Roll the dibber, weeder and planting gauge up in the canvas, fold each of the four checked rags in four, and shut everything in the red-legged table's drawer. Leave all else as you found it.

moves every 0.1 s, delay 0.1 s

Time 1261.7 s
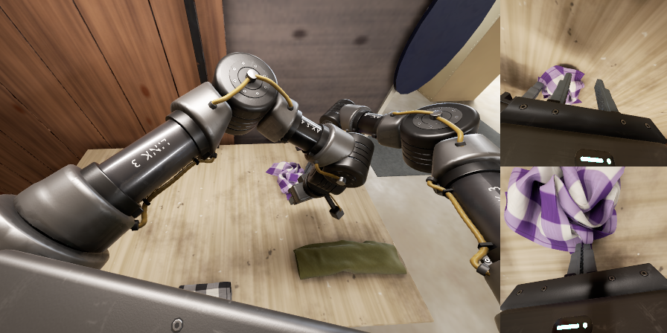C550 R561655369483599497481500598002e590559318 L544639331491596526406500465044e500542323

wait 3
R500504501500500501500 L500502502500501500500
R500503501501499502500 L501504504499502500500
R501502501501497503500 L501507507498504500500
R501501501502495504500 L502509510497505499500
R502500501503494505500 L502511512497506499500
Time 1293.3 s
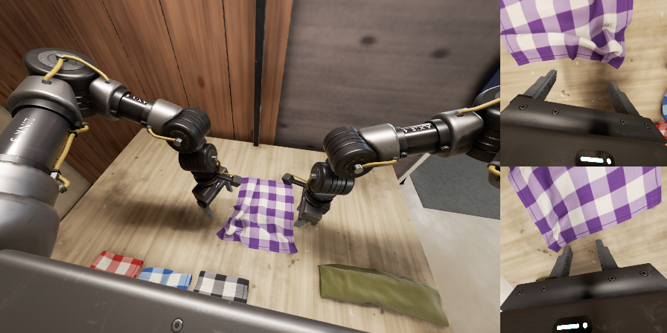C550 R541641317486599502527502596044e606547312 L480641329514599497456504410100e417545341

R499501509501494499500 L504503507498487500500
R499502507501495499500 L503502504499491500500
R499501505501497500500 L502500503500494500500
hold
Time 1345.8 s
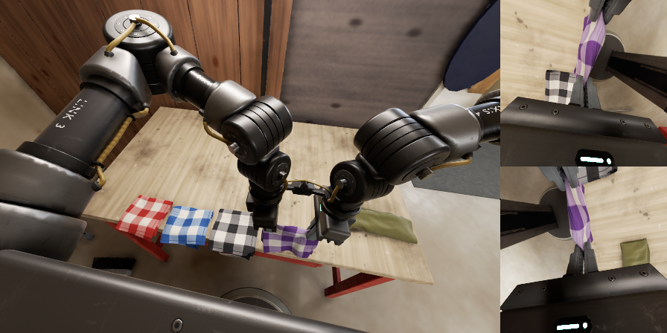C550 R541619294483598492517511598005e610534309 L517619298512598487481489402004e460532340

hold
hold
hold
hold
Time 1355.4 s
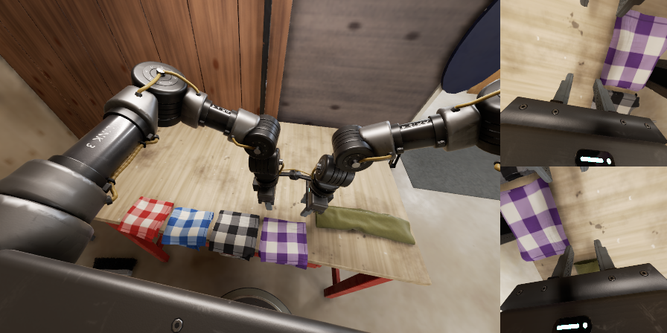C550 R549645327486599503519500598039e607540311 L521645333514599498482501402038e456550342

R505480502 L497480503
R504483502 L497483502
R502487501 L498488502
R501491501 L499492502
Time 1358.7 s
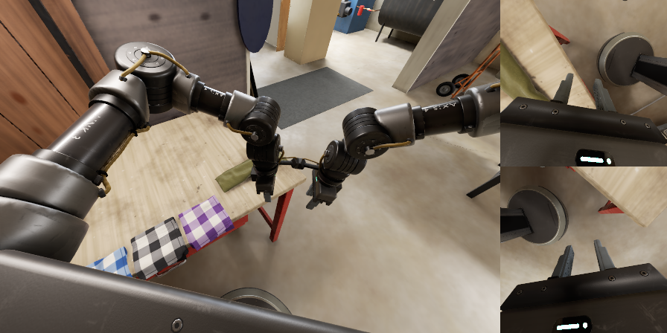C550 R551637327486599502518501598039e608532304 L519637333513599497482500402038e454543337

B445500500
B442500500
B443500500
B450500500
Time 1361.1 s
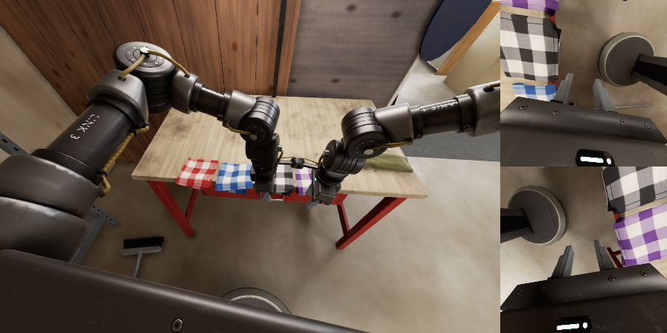C550 R551637328486599502519500598039e607533311 L519637334514599498482500402038e452544341

R501500499 B495500534
L502500500 B496500522
B498500511
R502500499 L502500499
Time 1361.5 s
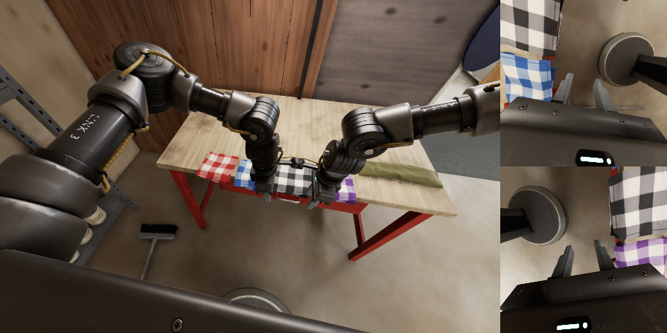C550 R551637328486599502519500598039e609533309 L519637334514599498482500402038e454544342

hold
hold
hold
hold
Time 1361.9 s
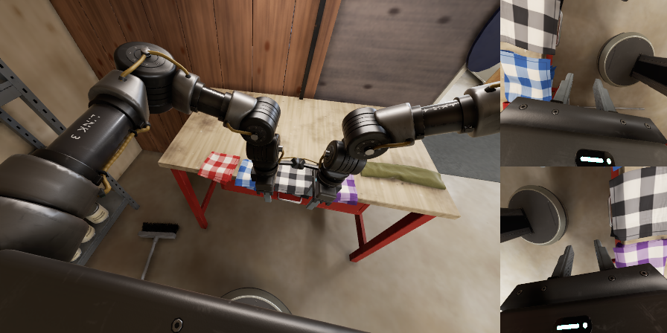C550 R551637328486599502519500598039e608533309 L519637334513599498482500402038e454544342

R499502500502500500500 L496499500501500500500
R500505501504500499500 L493499501502500499504
R500509501508500498500 L486498503503500499500
R499513502511500497500 L480497505504501498500
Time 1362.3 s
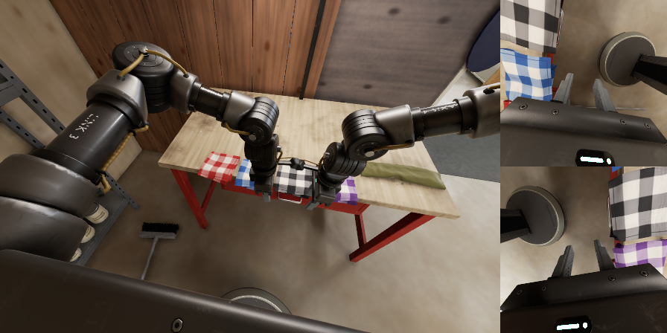C550 R551638328487599506519496598039e608534310 L517637334514599500482502402042e451543343

R498517502514501497500 L474495506506501498500
R497519502517501497500 L470495506507501498504
R497520503518501497500e491526507 L469495507507501498500
R498521503518501496500e489534507 L469495507507501497500
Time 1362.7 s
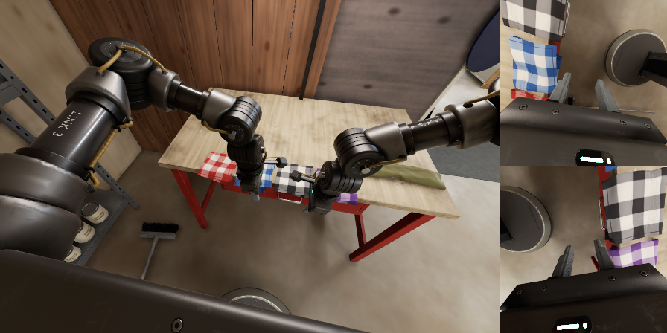C550 R551645329491596527519475595039e605542312 L507635337517598508481511403046e439541343

R498521503518501496500e486537508 L469495507507501497500
R498519503517500496500e486538505 L470496507507501498500
R498512502511500498500e498534500 L481498504505500499500
Re509528494 L493498502502500499503
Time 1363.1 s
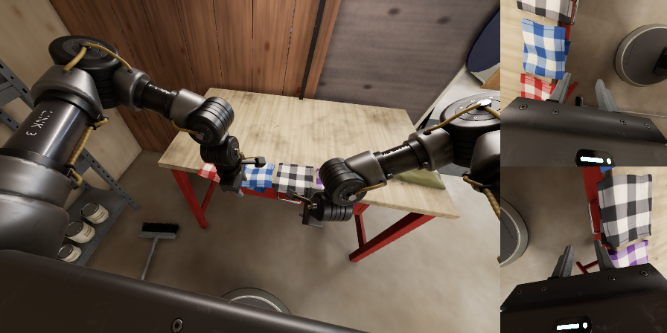C550 R550653330496587549518453586039e602557314 L495633340521596517480521404046e426540342

Re515526491 L500500500500500500500
Re515527490
R501505501504500498500e504529493 L494499501502500500500
R498512503511501497500e489529499 L481498505505500498500
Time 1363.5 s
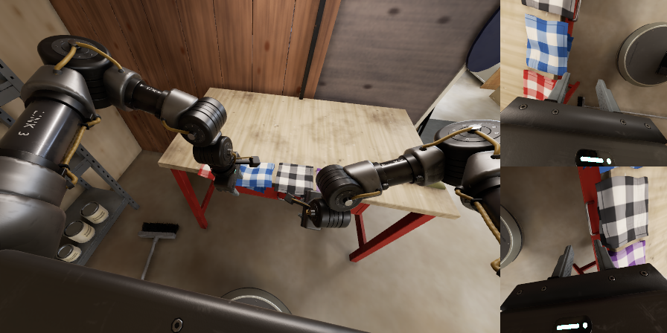C550 R550654331496586551518451585039e606568311 L493633340521596518480522405049e424541342

R496518505516501496500 L471497508508501497500
R496521506518501495500 L468498509509501496500
R493521507518501495500e477556488 L469499510510501496500e456507487
R495521508518502495500e490568475 L469500511511501495500e453511483
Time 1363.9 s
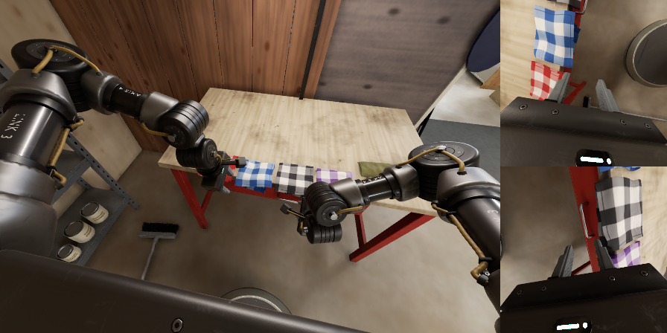C550 R549661333502573568515433572039e597584309 L483632343526592528480534408049e409543338

R498522507518502495500e489554477 L470500511511501495500
R499521507518502494500e481531489 L471500510511501496500
R495520508518502494500e471518498 L470501511512501495500
R496519510517503494500 L469503512512501495500
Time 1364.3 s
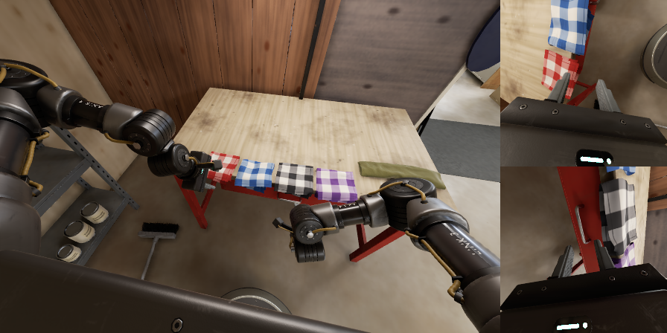C550 R547670336509554584511416553039e589600304 L470632348532585542481549415049e388550328

R497518512517503495500 L470504513513501495500
R497517515516503495500 L471505514514502495500
R497515516515503496500 L473505515515502495500
R497512516513504496500 L475505515515501495500
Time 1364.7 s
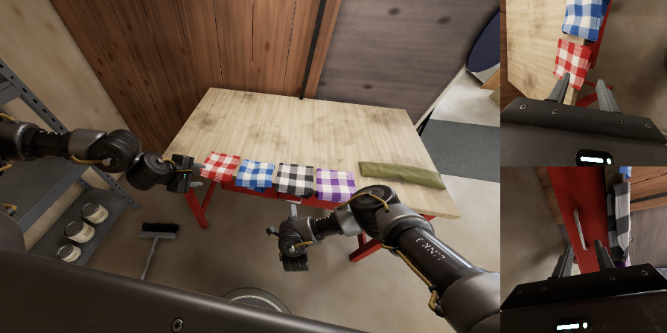C550 R545678341516532594506405531039e574606302 L458634353538574556484565426049e368562308

R498510512510503497500 L480504513512501496500
R499506508507502498500 L487503509509501497500
R500504505504501499500 L494501505
L498501502
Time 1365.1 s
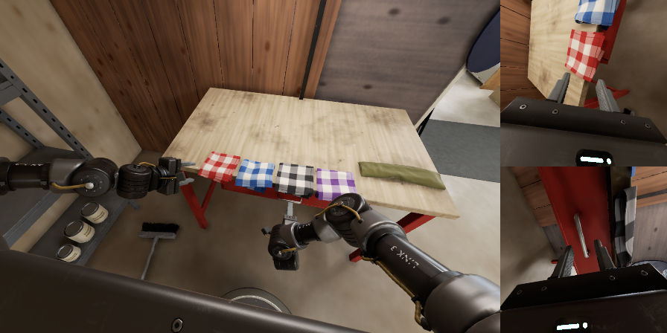C550 R545681346520518596503402517039e565610299 L451636357542563566486576436049e362567298

L500500501501500500500
hold
hold
R501500501
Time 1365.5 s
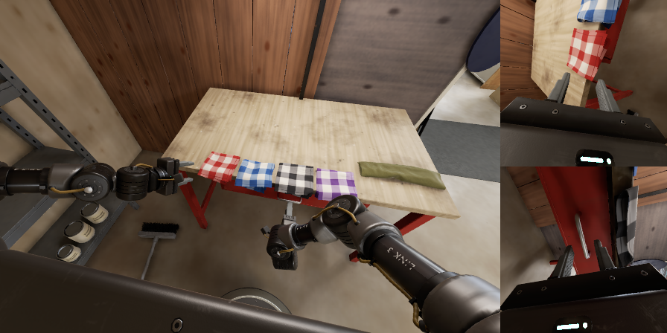C550 R545681346520517596503401517039e565610299 L450636358542562567487577437049e362567298

R501500503
R501501506
R502502508
R503503510
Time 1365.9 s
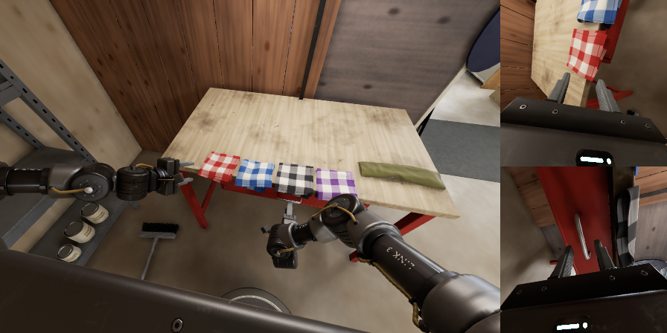C550 R545682348520517596503401517039e563609300 L450636358542562566487577437049e361567298

R502502511
R502501510
R502500507
hold
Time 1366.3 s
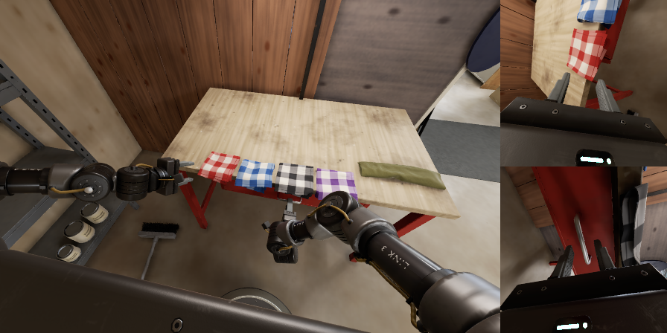C550 R546682352520517596503401517039e560607301 L450636358542562566487577437049e362567298

hold
R500500500
hold
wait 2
R500500500500501500461
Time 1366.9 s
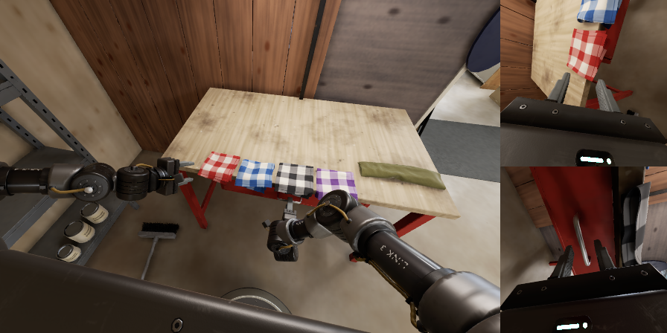C550 R546682353520517596503402517039e560607301 L450636358542562566487577437049e362567298

hold
R501500500500500500500
hold
hold
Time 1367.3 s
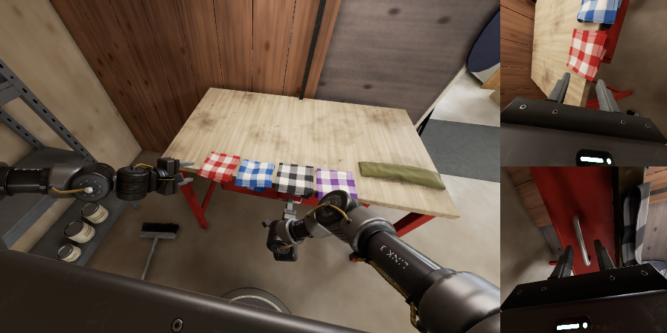C550 R546682353521517596503402517034e560607301 L450636358542562566487577437049e362567298

hold
hold
hold
hold
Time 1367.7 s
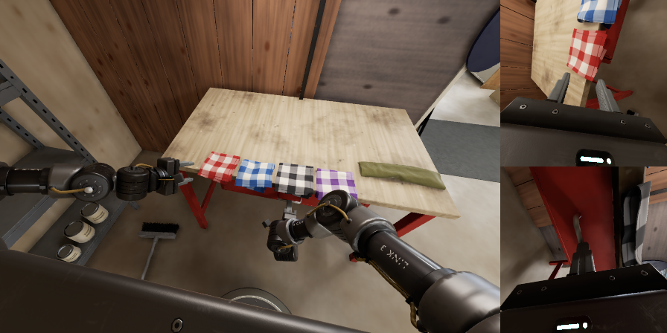C550 R546682353521517596503402517000e560607301 L450636358542562566487577437049e362567298

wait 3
R500500499
R500500499500500500510
R500500499
hold
hold
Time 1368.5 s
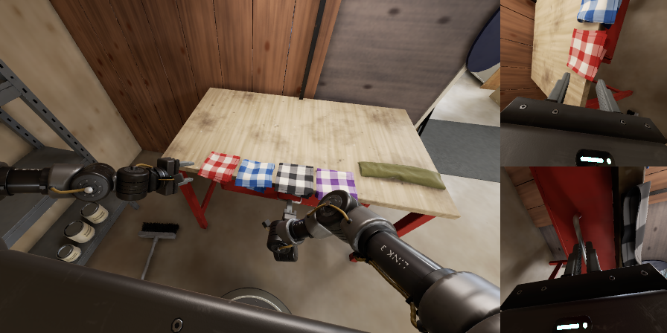C550 R546682353521517596503402517010e560607301 L450636358542562566487577437049e362567298

R500500499500500500509
hold
R500500499500500500510
R500500499
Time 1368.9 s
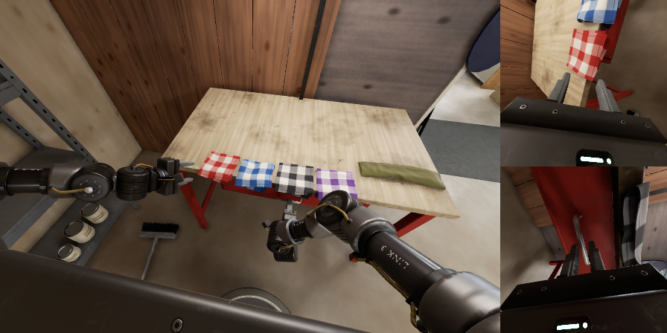C550 R546682352521517596503402517029e560607301 L450636358542562566487577437049e362567298

R500500499499500500507
R500501501497500501500
R501501503495500501500
R501502506493500502500e510485512
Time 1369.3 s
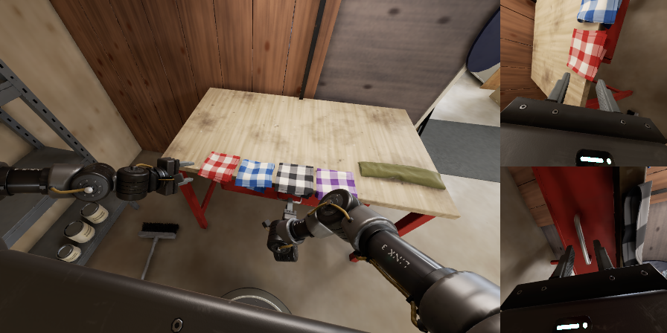C550 R546683353521521596504402521036e561606302 L450636358542562566487577437049e362567298

R502504507490500502500e519479515
R502504508489500502500e520478515
R501503507490499502500e512482511
R501502505493499502500
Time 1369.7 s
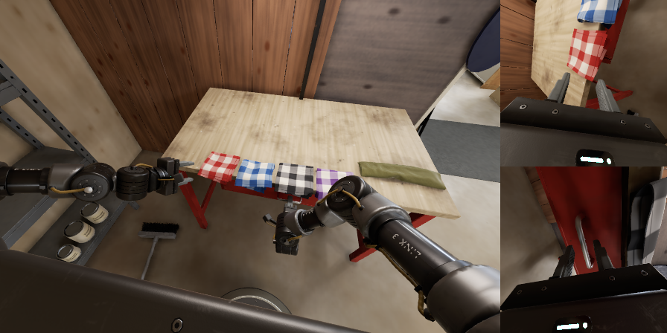C550 R546684356520535592507406534036e567598307 L450636358542562566487577437049e361567298

R500501503495499502500
R500500502497500501500
hold
R501500500
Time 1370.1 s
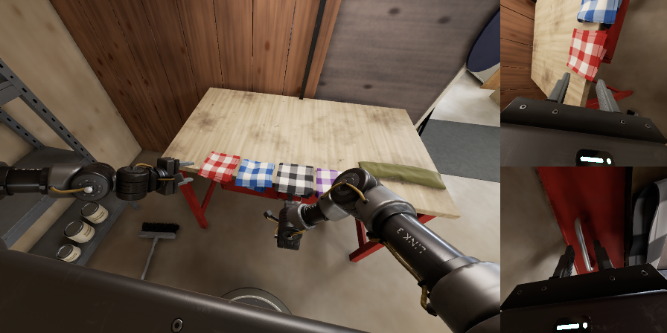C550 R547684357519539590508408538036e568595309 L450636358542562566487577437049e362567298

hold
hold
R500500500500500500464
hold
hold
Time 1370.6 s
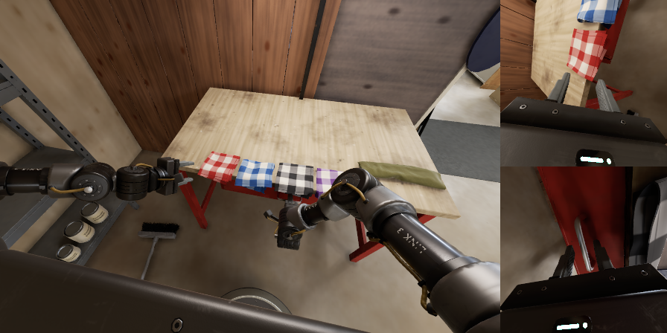C550 R547684357519539590508408538029e568595309 L450636358542562566487577437049e362567298

hold
hold
hold
hold
hold
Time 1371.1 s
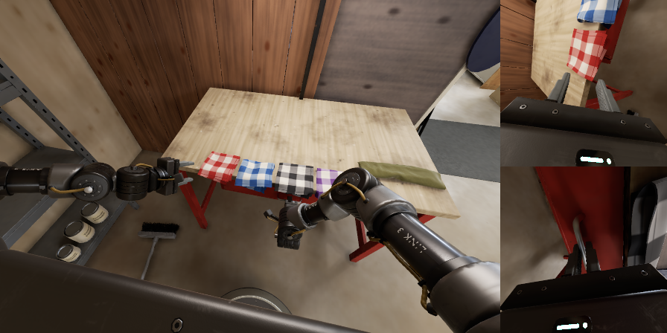C550 R547684357519539590508408538010e568595309 L450636358542562566487577437049e361567298

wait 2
R500502498
R499502497
R499502495
R499501494
R498501491
R498501489
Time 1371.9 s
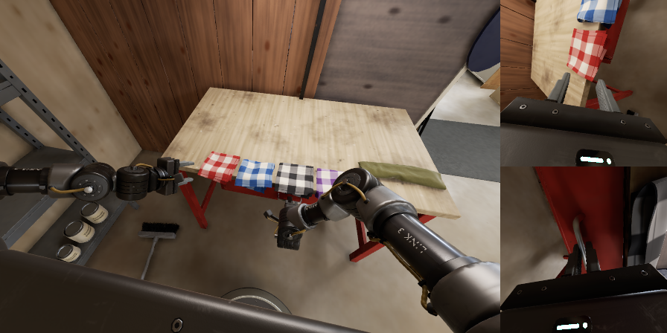C550 R547684356519539590508408538010e569595308 L450636358542562566487577437049e361567298

R497501489
R497501489
R497500488
R497500487
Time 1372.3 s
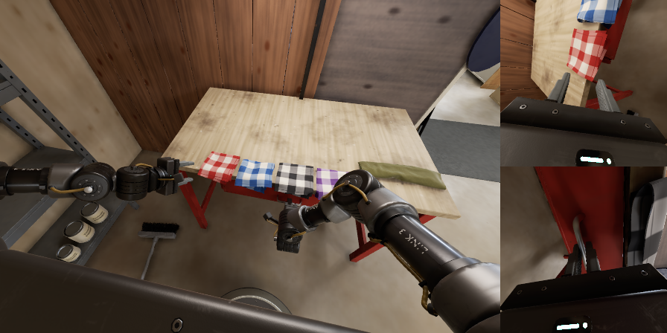C550 R546684353519539590508408538010e570597308 L450636358542562566487577437049e361567298

R497500486
R497500485
R497500484498500500500
R497500484
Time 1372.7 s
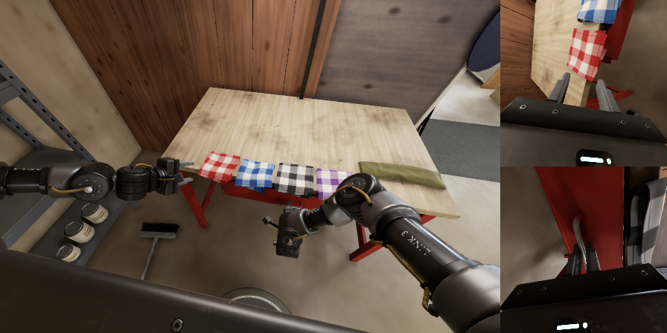C550 R545684349519539590508408538010e572599307 L450636358542562566487577437049e361567298

R497500484
R497500484
R497500484498500500500
R497500484
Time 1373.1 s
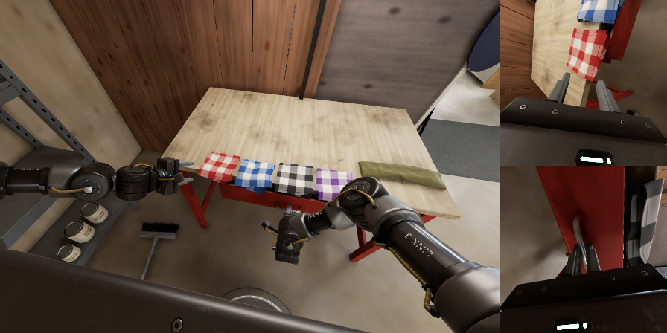C550 R544684344519540589508409540010e574601305 L450636358542562566487577437049e361567298

R497500485
R497501486499499500500
R498501489
R498501491
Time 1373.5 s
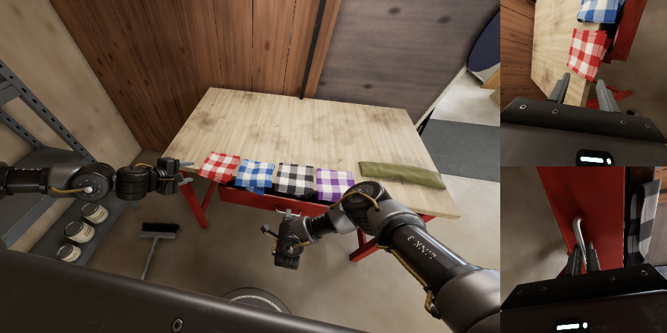C550 R543684341519541589509409540010e576603304 L450636358542562566487577437049e361567298

hold
hold
hold
hold
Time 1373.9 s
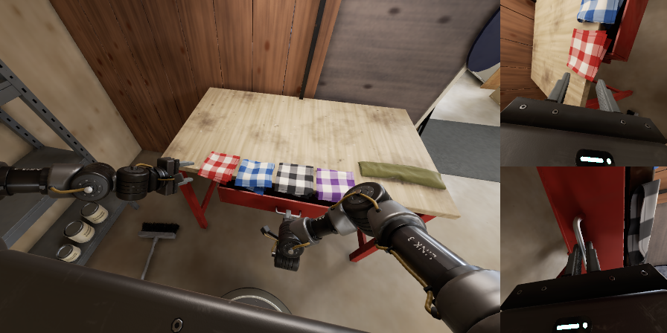C550 R543684340519541589509409540010e576603304 L450636358542562566487577437049e361567298

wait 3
R499501494498500500500
R498501491
R498501487497500501500
R497501484495500501500
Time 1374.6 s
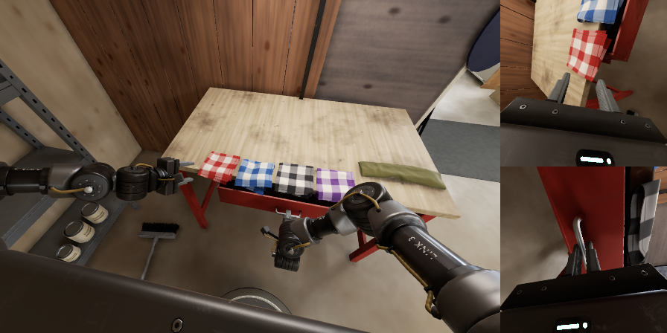C550 R543684339519542589509409541010e577604303 L450636358542562566487577437049e361567298

R496501482495500501500
R496501480495500501500
R496501479494500501500
R496501479494499501500
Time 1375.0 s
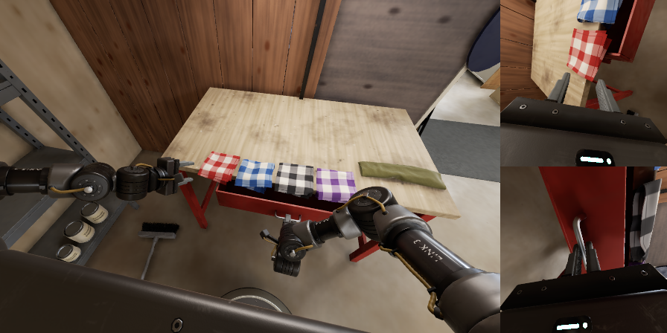C550 R542684334519547586510412546010e581606301 L450636358542562566487577437049e361567298

R496502478494499501500
R496502478494500501500
R496502478494500501500
R496502479494500501500
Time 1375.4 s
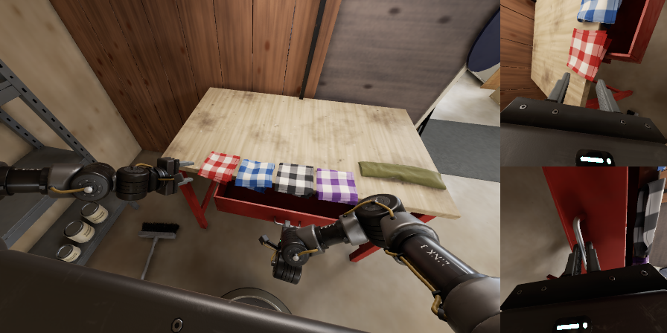C550 R540684327518553583511415552010e586610297 L450636358542562566487577437049e361567298

R496502479493500501500
R496502479493500502500
R496502479494500501500
R496502479494499501500
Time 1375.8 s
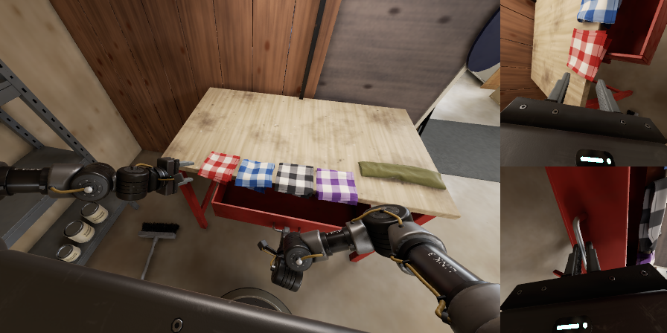C550 R539684320517559579513419558010e590614293 L450636358542562566487577437049e361567298

R496503479494499501500
R496503480493499502500
R496503479493500502500
R496503479493500501500
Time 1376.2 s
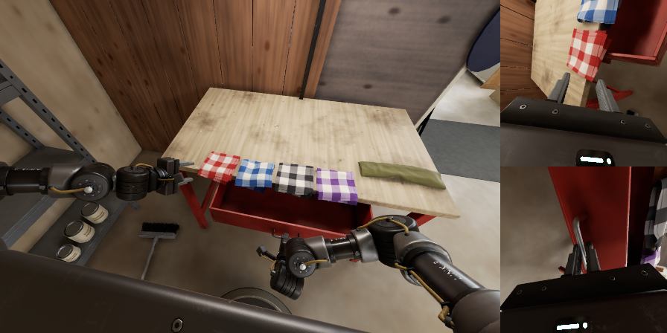C550 R538684314516564575513424563010e593618288 L450636358542562566487577437049e361567298

R497503481494500501500
R497503484495500501500
R498503487496500501500
R499503489496499501500
